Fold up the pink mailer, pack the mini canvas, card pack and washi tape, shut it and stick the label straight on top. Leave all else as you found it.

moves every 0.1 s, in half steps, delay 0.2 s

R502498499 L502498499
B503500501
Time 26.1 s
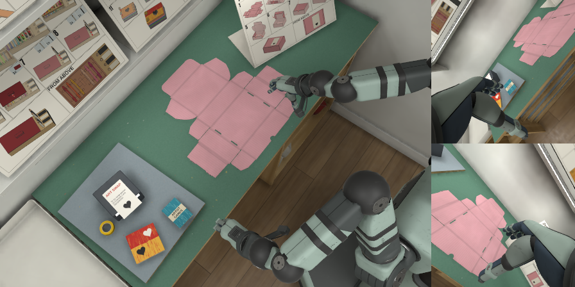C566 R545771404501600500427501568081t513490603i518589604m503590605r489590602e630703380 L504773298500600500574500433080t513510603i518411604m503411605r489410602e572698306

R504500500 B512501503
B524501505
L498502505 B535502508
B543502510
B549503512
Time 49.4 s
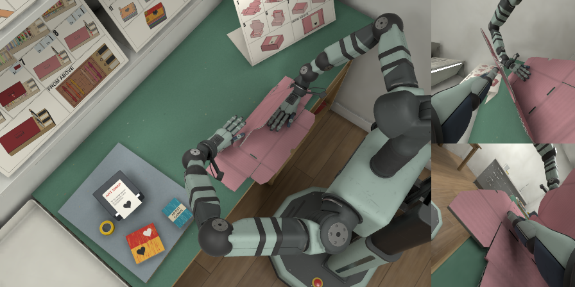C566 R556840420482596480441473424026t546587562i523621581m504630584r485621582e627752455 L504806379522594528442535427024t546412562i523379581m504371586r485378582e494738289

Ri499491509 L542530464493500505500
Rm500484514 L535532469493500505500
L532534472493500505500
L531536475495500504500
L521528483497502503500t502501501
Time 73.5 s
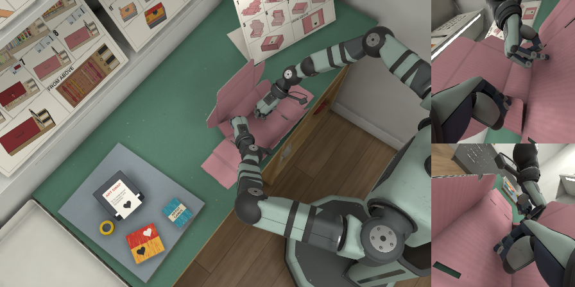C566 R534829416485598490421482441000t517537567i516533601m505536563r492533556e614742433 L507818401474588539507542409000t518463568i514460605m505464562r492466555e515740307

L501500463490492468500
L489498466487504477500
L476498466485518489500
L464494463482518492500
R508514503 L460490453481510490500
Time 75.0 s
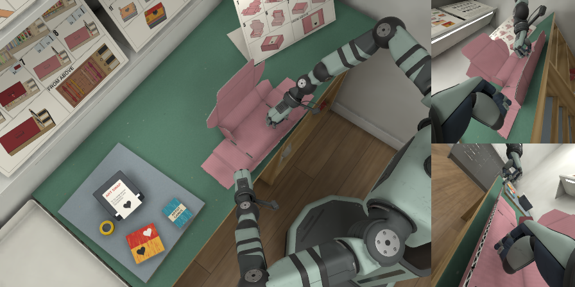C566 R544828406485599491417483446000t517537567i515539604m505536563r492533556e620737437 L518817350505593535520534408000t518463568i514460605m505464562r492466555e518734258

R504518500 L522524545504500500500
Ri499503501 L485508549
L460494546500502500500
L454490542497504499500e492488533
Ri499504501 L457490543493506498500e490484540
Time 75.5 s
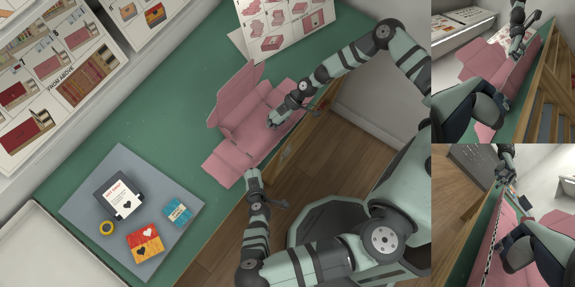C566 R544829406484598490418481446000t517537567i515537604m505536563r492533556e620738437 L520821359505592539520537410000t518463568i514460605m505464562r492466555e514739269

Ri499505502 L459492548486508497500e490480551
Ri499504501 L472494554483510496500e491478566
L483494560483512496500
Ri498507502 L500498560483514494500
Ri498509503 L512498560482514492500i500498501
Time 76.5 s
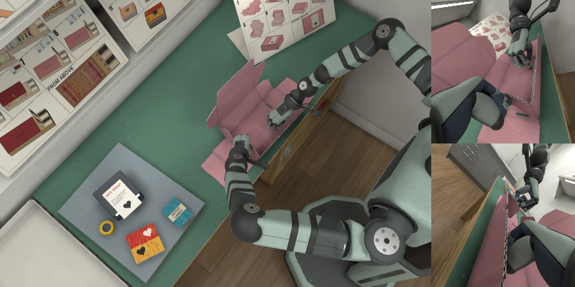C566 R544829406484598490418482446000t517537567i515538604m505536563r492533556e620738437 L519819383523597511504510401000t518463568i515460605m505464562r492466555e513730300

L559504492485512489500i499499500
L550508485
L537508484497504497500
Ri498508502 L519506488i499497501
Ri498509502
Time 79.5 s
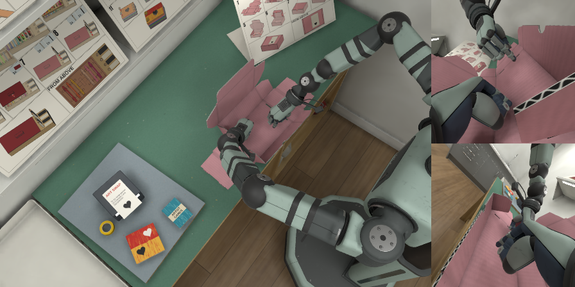C566 R545816407485598491417482447000t517537567i513546606m505536563r492533556e624728438 L516828400508598517455519413000t518463568i515462604m505464562r492466555e520743320

R521460554483530500500e558492516 Li499496501
R526486561480534499500e558510516
R527492563482536498500e557514514 Li499497501
R526496561483536500500 Li499496502
R525496559481536501500
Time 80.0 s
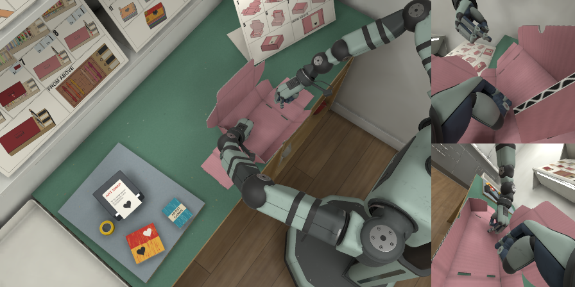C566 R551805419481597482406477473000t517537567i514540604m505536563r492533556e640725443 L516828401508598517455519413000t518463568i515462603m505464562r492466555e520744320

R526498561481536501500 Li499496502
R524498562483534500500
R522502558481534501500 Li499494502
R519508555480532504500
R516518552478532509500
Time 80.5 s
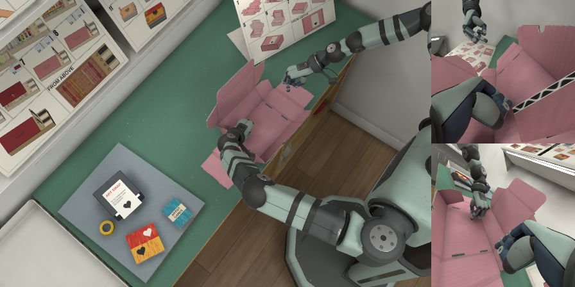C566 R557804435473593473404475508000t517537567i514540604m505536563r492533556e653729444 L516828400508598517455519413000t518463568i515462604m505464562r492466555e520744320

R509526546477528513500 Li499493502
R504534539476526516500
R500540534474524516500 Li499492502
R500544532473524519500 Li499493502
R498542529475522518500
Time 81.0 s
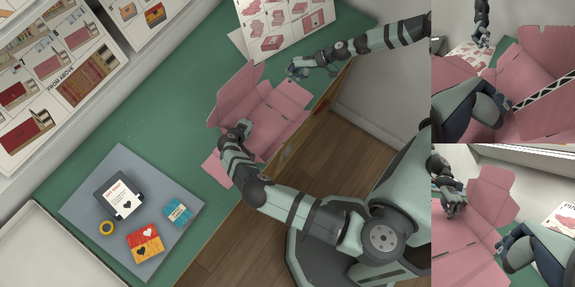C566 R559811446456582463412470538000t517537567i514540604m505536563r492533556e657739444 L516828400508598517455519413000t518463568i515462604m505464562r492466555e520744320

R500526517485514512500 Li498492502
R498508505
hold
R499500498500500500500
R499500498
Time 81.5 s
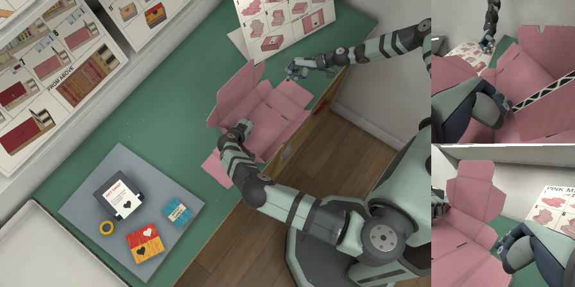C566 R559817450445573459420467550000t517537567i514540604m505536563r492533556e656746444 L516829400508598517455518413000t518463568i515462604m505464562r492466555e520744320

hold
hold
R496500500
R494502500
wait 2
R493500503 Li498491503
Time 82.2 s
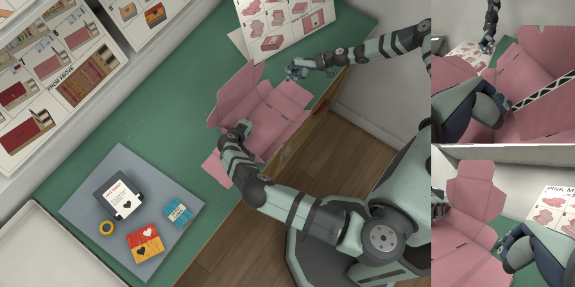C566 R558817450445573459420467550000t517537567i514540604m505536563r492533556e655747444 L516829400508598517455518413000t518463568i515462604m505464562r492466555e520744320

R472510522
R448520542 Li498490503
R432526552
R433526548 Li498491502
R441524519500502500500 Li498490503
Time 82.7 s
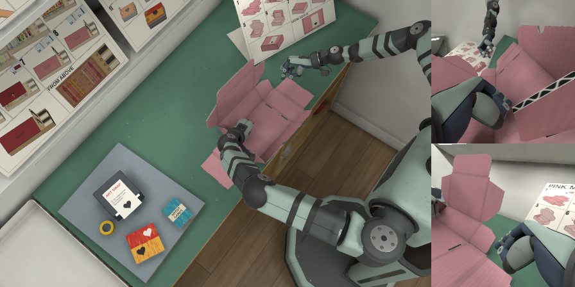C566 R551819456445573459420467550000t517537567i514540604m505536563r492533556e644752442 L516828400508598517455519413000t518463568i515461604m505464562r492466555e520743320

R451518489 Li498489503
R456514470
R464510463
R488496459
R517478461e537472518
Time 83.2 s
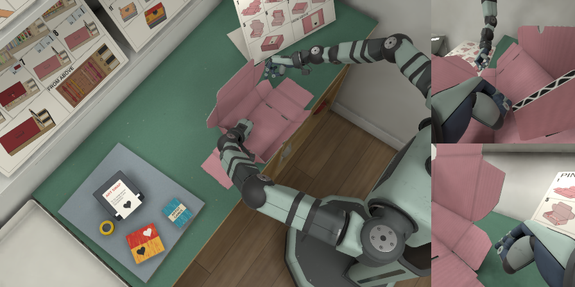C566 R537825457445572459420467550000t517537567i514540604m505536563r492533556e632758438 L516828400508598517455519413000t518463568i515461604m505464562r492466555e520743320

R539474463502502499500i499503501
R545480461505502496500
R541490456508502493500
R531496452511502489500
R518498448516500487500i500498500
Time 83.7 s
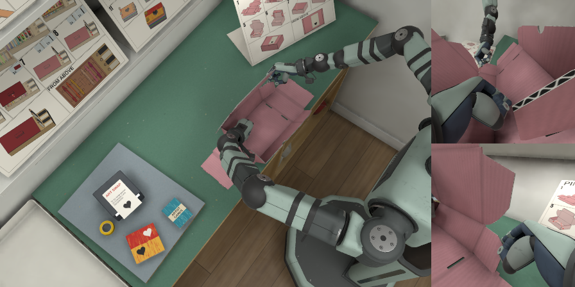C566 R544820446445575462420468551000t517537567i514544606m505536563r492533556e643750443 L516828400508598517455519413000t518463568i515461604m505464562r492466555e520743320

R508498450520496486500 Li497489503
R498498456524490484500i501496499
R491498461528486483500i501493498
R486498465530484484500i501493498
R481498467531482486500 Li497489503
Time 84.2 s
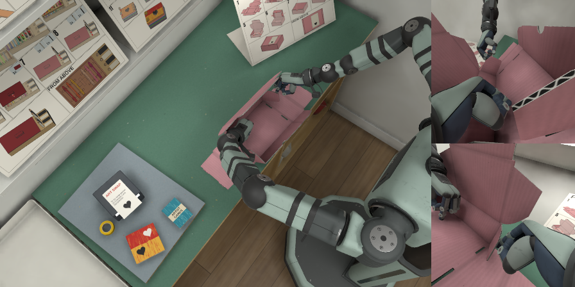C566 R547820435456586474415469542000t517537567i514542605m505536563r492533556e643742444 L516828400508598517455519413000t518463568i515460604m505464562r492466555e520743320

R476496471531484490500
R473496474532484494500i500499500
R472496477533484498500i500501500e462494491 Li497488503
R467492481532486500500e464498490 Li497487503
R464496486532486505500i500499500
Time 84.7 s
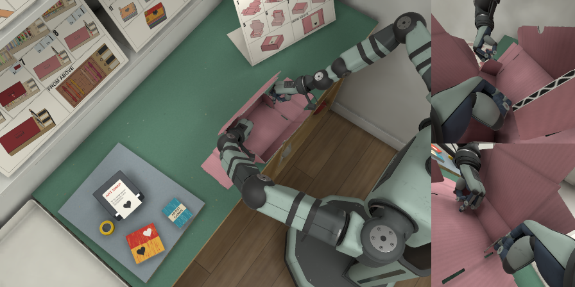C566 R542819428467594495407468520000t517537567i515537603m505536563r492533556e633738442 L516828400508598517455519413000t518463568i515460604m505464562r492466555e520743320

R462498491533488508500i500501500 Li497488502
R464502497532490511500i500501500 Li497489502
R463502499531494514500i499503501
R465506503531504514500i499505502
R466508507528510513500 Li497488502
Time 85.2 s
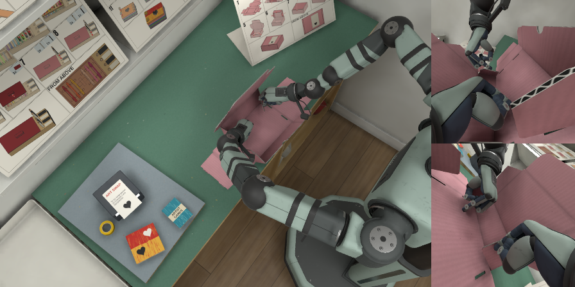C566 R533818426460590519409460499000t517537567i515536603m505536563r492533556e624740439 L516828400508598517455519413000t518463568i514460605m505464562r492466555e520744320

R468508512519508510500i499504501
R472508515
R483506511501502502500i499503501 Li497487503
Ri499505502
Li497488503
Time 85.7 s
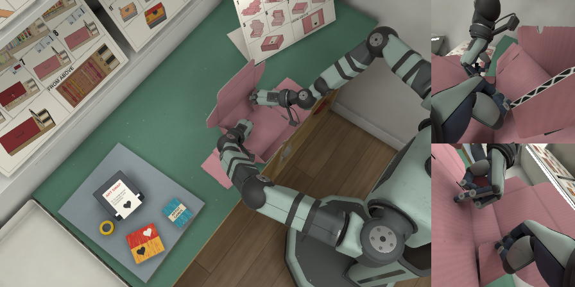C566 R524820429454582535412453495000t517537567i514540604m505536563r492533556e617745435 L516828400508598517455519413000t518463568i514460604m505464562r492466555e520743320

Ri500502500
Ri500499499 Li498489502
Ri501496498
R501502504
hold
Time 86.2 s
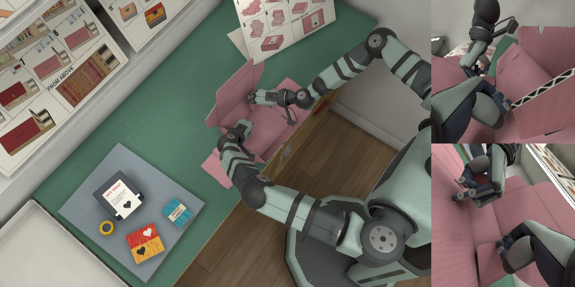C566 R524820429454582535412453496000t517537567i514543605m505536563r492533556e616745435 L516828400508598517455519413000t518463568i514459604m505464562r492466555e520744320

R501502502i500498500
Ri500497499
Ri500499500 Li498491503
Ri500498499 Li498493503
R506500500497498497500i500498499 Li498494502
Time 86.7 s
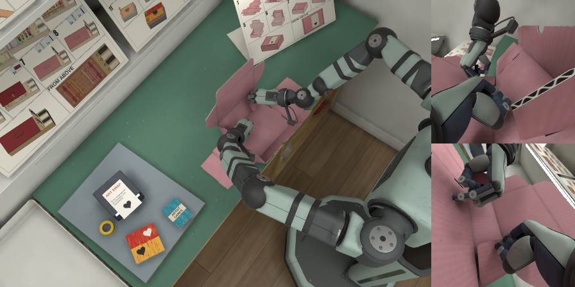C566 R525820429454582535412453496000t517537567i515538603m505536563r492533556e617745435 L516828400508598517455519413000t518463568i514459604m505464562r492466555e520744320

R527494492486492492500 Li499495502
R546488486476490488500i500498499e549476526 Li499496501
R549492489469494486500i500498499e553478525 Li499496501
R543494496467502487500i499502502 Li499497501
R539500500467508487500i499504502 Li499498501
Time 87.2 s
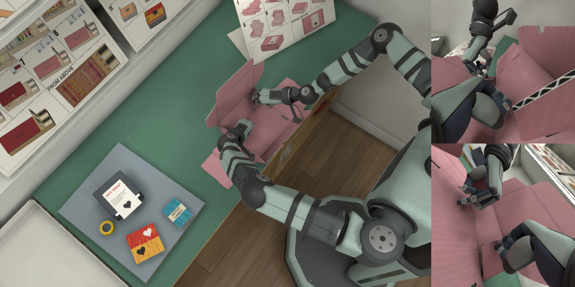C566 R531819427458588523409458497000t517537567i515535602m505536563r492533556e625741439 L516828400508598517455519413000t518463568i515460604m505464562r492466555e520743320

R534500506471506486500i499504502 Li499498501
R531500518482492486500i499503501 Li499499501
R532496533492482484500i500501501 Li500500501
R538492541493484481500i500501500 Li500501500
R548486539493494481500 L500516489i500501499
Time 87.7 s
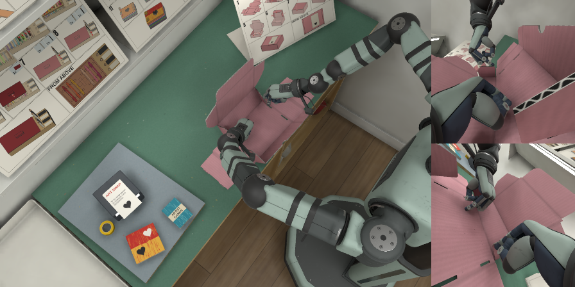C566 R541819428469595502405469505000t517537567i515540604m505536563r492533556e633735442 L516828401508598517455519413000t518463568i515462604m505464562r492466555e520743320

R572480526491502488500 L511504483i500500499e493494488
R597478505492506497500 L522494474i499498500e488482479
R611480487493508503500i500501501 L531486471e488478479
R609486472494508507500 L536482471i499497500
R604502457494506513500 L538488470501502502500
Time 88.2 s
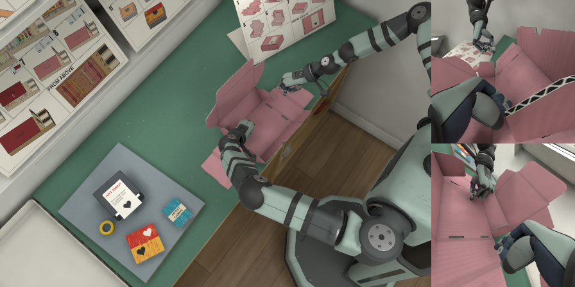C566 R560815435479598494402479505000t517537568i515538604m505536563r492533556e654730444 L519828398508598516455518412000t518463568i515463604m505464562r492466555e518740317

R592516445496504517500i499502501 L537500468
R577526438496504517500 L527510476
R552532435496504517500 L516516485i500498501
R509536436498502511500e474540506 L506520493
R474536450500500506500 L503518497
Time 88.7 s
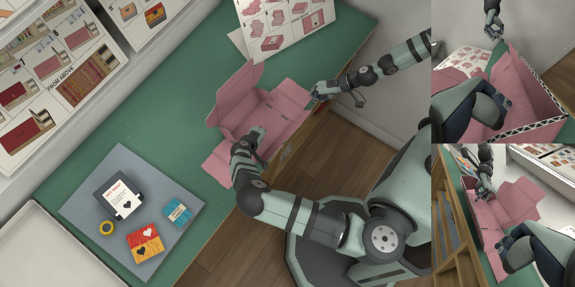C566 R583817422466594491406467511000t517537567i514540605m505536563r492533556e676738440 L527828391507598516455517413000t518463568i515462604m505464562r492466555e516737313

R453522484 L500518496
R450504520 Li499497501
R451490539
R454488542499496496500 Li499496501
R451488540498494490500 Li499495502
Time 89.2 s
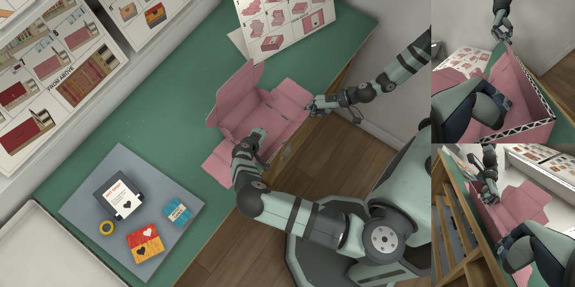C566 R575822417462592491408463512000t517537567i515539604m505536563r492533556e663741443 L528829392508598517454519413000t518463568i515463603m505464562r492466555e517738313

R447490534499492486500 Li499496501
R442492521498490484500 Li499495502
R438496507497488482500
R437498492495486481500i500503501 Li499494502
R444498477491486482500 Li499493502
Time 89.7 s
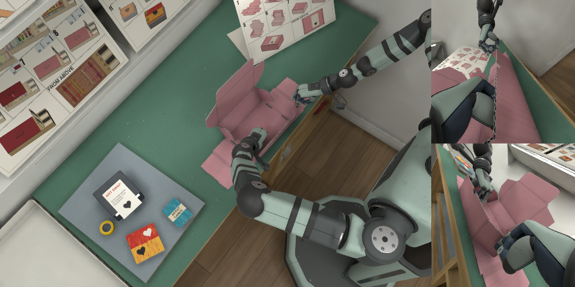C566 R562820425472595487404473506000t517537567i515539604m505536563r492533556e648734444 L528829392508598517454518413000t518464568i515464603m505464562r492466555e517738313

R453494462489486483500e435492489
R465494454489486483500i499503501
R481494445489486483500i499503501 Li498492502
R493496443491488482500
R505502442491488482500 Li498491503
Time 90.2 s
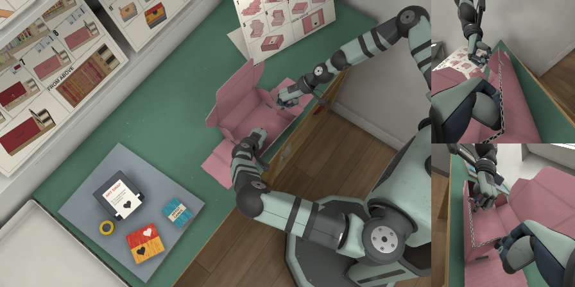C566 R551820417490597476401489495000t517537567i515540605m505536563r492533556e632730441 L528829392508598517454518413000t518464568i515463603m505464562r492466555e517738313

R515506445492490484500
R519508456495494491500 Li498490503
R518508469 Li498488503
R511506485i500499500
Ri500498499
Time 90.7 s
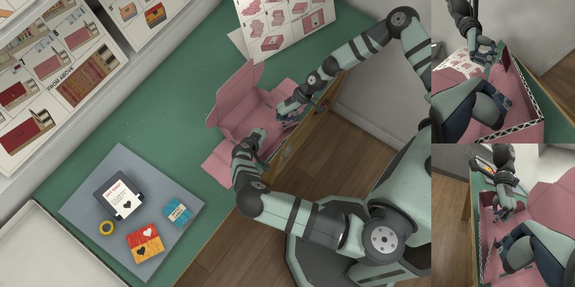C566 R553820403504595470401500487000t517537567i514543605m505536563r492533556e627729440 L528829391508598517454519413000t518463568i515462604m505464562r492466555e517737313

hold
Li498488503
R500500504i500498499 L501516497
R489494537505504507500 L498512501
R477488573508510516500 L493506505i497487503
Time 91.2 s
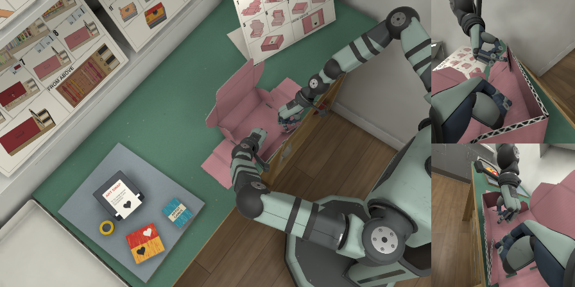C566 R554821402504595470401500487000t517537567i514541605m505536563r492533556e627729440 L528829391508598517454518413000t518463568i515462604m505464562r492466555e517737313

R495488592515516522500 L490500508
R525490587519518522500e572508519 L491494510i498489502
R549486575520522518500i500499500 L493488509
R555480564519528510500 L495482508i499494501
R551478555516532502500 L492488507i501505499
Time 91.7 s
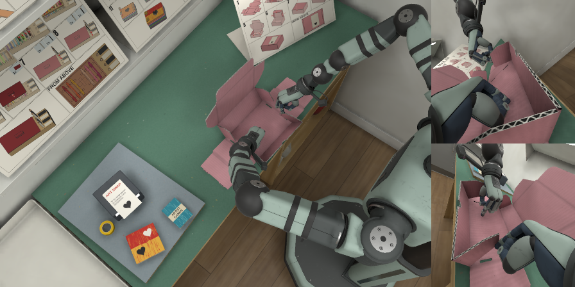C566 R554819422487597481401486498000t517537567i515539604m505536563r492533556e641730443 L525828393508598516455517413000t518463568i513452607m505464562r492466555e517737314

R543480550516534498500 L486498508i501508498
R537486550516536498500i500501500 L485504510
R536492555514536499500 L485504512i501504499
R538508565510536498500i500500501 L487504511
R536526572504538499500i500499500 L489502511i500501500
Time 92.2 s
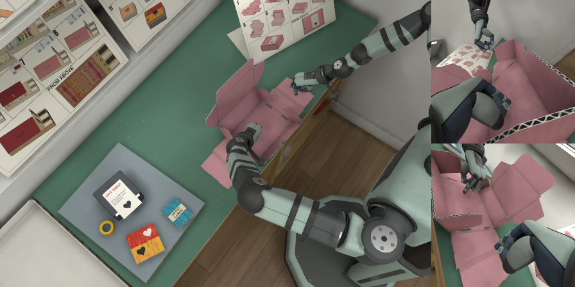C566 R566814437482598501405483524000t517537567i515539604m505536563r492533556e654727444 L522827396508598516455517413000t518463568i514458605m505464562r492466555e518738316

R532542571502536499500i500499500e503530503 L493506505
R527546565502530499500i500501500 L498510501
R518544540500520500500i500501500 L499510498
R505540513i500501500 L499510498
R499536498 L499514496
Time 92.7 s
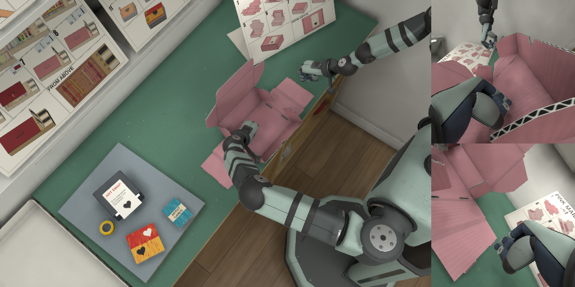C566 R574823455485598509416483551000t517537567i515538604m505536563r492533556e656732444 L520828398508598516454518413000t518463568i515460604m505464562r492466555e519740318

R497534497i499503501 L498518494
R497524499
Ri500501501
Li499497501
Ri500502501
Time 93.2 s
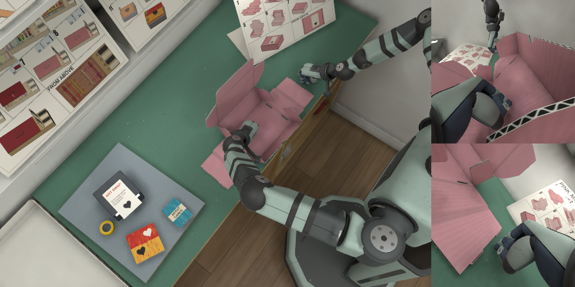C566 R574830456484598509417482553000t517537568i515537604m505536563r492533556e652736444 L521828398508598517454519413000t518463568i515462604m505464562r492466555e519741318

R500506496i499503501 L500518494i499496501
R496506491 L500520494
R490504485i499505502
R486502482i499504501 L499522492i499497501
R486502482i499504501 L497524493i499496502
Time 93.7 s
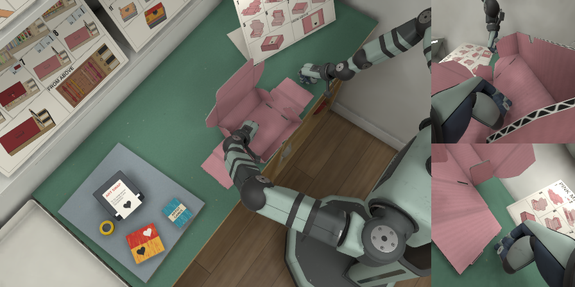C566 R574830455484598510417482553000t517537567i515538604m505536563r492533556e651736444 L521828399508598517454519413000t518463568i515462604m505464562r492466555e519742318

R490502487 Li499495502
R495502491i499505502 Li499496502
Li499495502
Li499492502
Ri499503501 Li499493502
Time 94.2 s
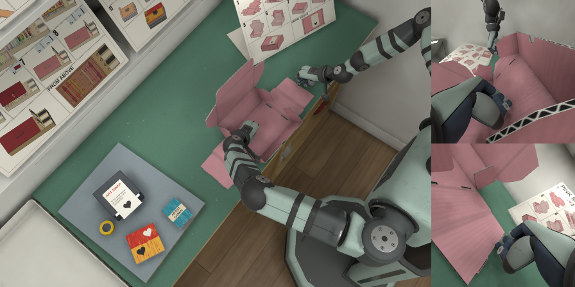C566 R572830453485598510417482553000t517537567i514541605m505536563r492533556e649736444 L521829399508598517454519413000t518463568i515463604m505464562r492466555e519742319

R494506496490496506500
R495508498475494514500i500502501 Li499493502
R497508497469492519500i500501500
R499508496467492519500
R499508496467492519500
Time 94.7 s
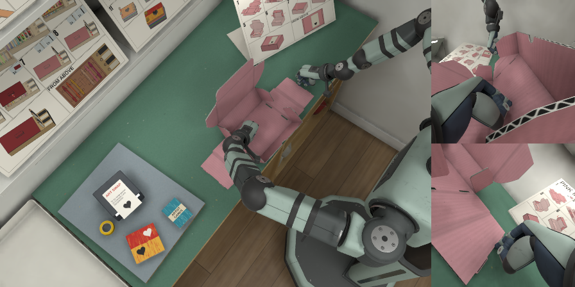C566 R572830453476597497417482553000t517537567i514540605m505536563r492533556e653737444 L520829399508598517454519413000t518463568i515463604m505464562r492466555e519742319

R498510494467492519500i499504501 Li498492502
R498510494467490519500i499505502
R497510493467490519500 Li498491503
R497508493469492519500i499505501
R496506491469492519500i500502500 Li498489503
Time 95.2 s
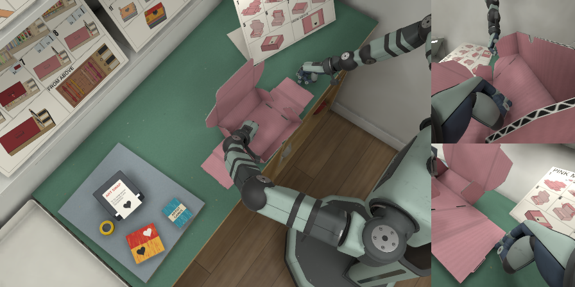C566 R572830454460586468417482553000t517537567i515540604m505536563r492533556e657743444 L521829398508598517454519413000t518463568i515463604m505464562r492466555e519742319

R495502491467490519500i500502500 Li498488503
R495498493467490519500i499505502 Li497487503
R495492493467492519500i500501500 Li498488503
R493488494467492521500i500499500
R493488494467492521500i500498499 Li497487503
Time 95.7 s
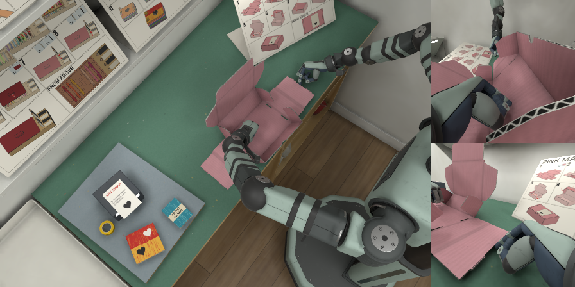C566 R572829454450566444417482553000t517537567i514541605m505536563r492533556e656753442 L520829398508598517454519413000t518463568i515462604m505464562r492466555e519742318

R495488493467492521500i500498499
R496484495467492519500i500501500 Li497487503
R495486493470492518500i500501500 Li497487503
R488492485479496512500i501497499 Li497486503
R478502476490500506500i501495498
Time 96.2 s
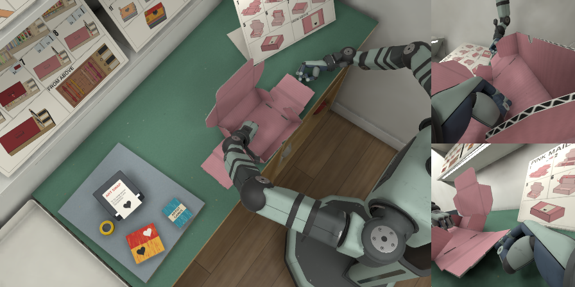C566 R571825452445538425416483552000t517537567i515540604m505536563r492533556e652770436 L520829398508598517454519413000t518463568i515461604m505464562r492466555e519742318

R479502480495500504500i500498500
Ri500498499 L500524496
Ri500497499 Li497485503
Ri501495498
R497500499502500499500i501496498
